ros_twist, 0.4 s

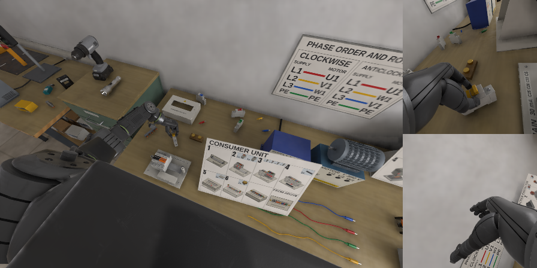R 449 -381 1521, 85 52 8, 53 -84 -15, 81, tips 13 -10 103, 18 89 104, 3 89 105, -11 90 102, -24 88 86. L 459 327 844, -28 -21 -94, -64 77 2, 7, tips 13 -24 104, 14 -48 106, 5 -38 53, -9 -35 47, -18 -35 43. Base. Head 22 58. Camera 117 26 1546, 49 20 -85, 38 -93 0

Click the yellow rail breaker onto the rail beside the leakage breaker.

right_twist: {linear: {x: 0.000, y: 0.000, z: 0.000}, angular: {x: 0.00, y: 0.00, z: 0.00}}
right_gripper: {position: 0.081}
right_thumb: {thumb_x: 0.000, thumb_y: 0.000, thumb_z: 0.000}
right_index: {index_x: 0.000, index_y: 0.000, index_z: 0.000}
right_middle: {middle_x: 0.000, middle_y: 0.000, middle_z: 0.000}
right_ring: {ring_x: 0.000, ring_y: 0.000, ring_z: 0.000}
right_little: {little_x: 0.000, little_y: 0.000, little_z: 0.000}
left_twist: {linear: {x: 0.002, y: -0.004, z: 0.000}, angular: {x: 0.00, y: 0.00, z: 0.00}}
left_gripper: {position: 0.000}
left_thumb: {thumb_x: 0.003, thumb_y: -0.002, thumb_z: 0.002}
left_index: {index_x: -0.001, index_y: 0.000, index_z: 0.002}
left_middle: {middle_x: 0.000, middle_y: 0.000, middle_z: 0.000}
left_ring: {ring_x: 0.000, ring_y: 0.000, ring_z: 0.000}
left_little: {little_x: 0.000, little_y: 0.000, little_z: 0.000}
cmd_vel: {linear: {x: 0.000, y: 0.000}, angular: {z: 0.000}}
head: {pan: 0.00, tilt: 0.00}
